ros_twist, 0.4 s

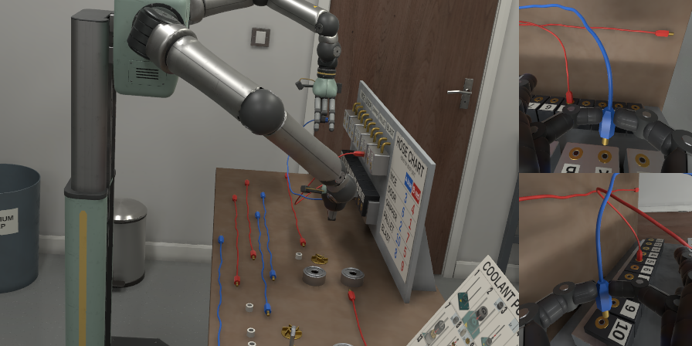R 581 -91 108, 8 87 -49, 2 49 87, 8, tips 0 -16 128, 23 78 145, 0 9 129, -23 85 143. L 580 230 246, 0 -7 -100, 3 100 -7, 8, tips 0 16 128, 23 -78 145, 0 -9 129, -23 -88 140. Base. Camera 212 -1855 818, 8 94 -34, 99 -5 9

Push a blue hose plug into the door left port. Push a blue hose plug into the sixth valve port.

right_twist: {linear: {x: 0.079, y: 0.144, z: -0.039}, angular: {x: 0.01, y: -0.01, z: 0.01}}
right_gripper: {position: 0.000}
right_thumb: {thumb_x: 0.000, thumb_y: 0.000, thumb_z: 0.000}
right_index: {index_x: 0.000, index_y: 0.000, index_z: 0.000}
right_middle: {middle_x: 0.000, middle_y: 0.001, middle_z: 0.004}
right_ring: {ring_x: 0.000, ring_y: 0.000, ring_z: 0.000}
left_twist: {linear: {x: 0.090, y: 0.002, z: -0.076}, angular: {x: 0.01, y: 0.01, z: -0.02}}
left_gripper: {position: 0.000}
left_thumb: {thumb_x: 0.000, thumb_y: 0.000, thumb_z: 0.000}
left_index: {index_x: 0.000, index_y: 0.000, index_z: 0.000}
left_middle: {middle_x: 0.000, middle_y: 0.000, middle_z: 0.000}
left_ring: {ring_x: 0.000, ring_y: 0.000, ring_z: 0.000}
cmd_vel: {linear: {x: 0.000, y: 0.000}, angular: {z: 0.000}}
